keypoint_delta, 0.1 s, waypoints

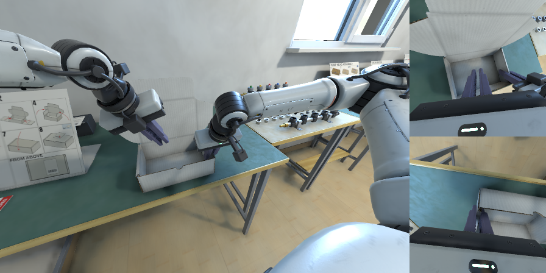R 14 342 389, -16 88 44, -94 0 -35, 9. L -135 246 356, 19 86 47, 93 -32 20, 9. Base. Head -32 33. Camera 384, 0 55 84, 100 0 0

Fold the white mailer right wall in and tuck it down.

R501506503497502494506502497 L510508516516493500534491505 B500500500
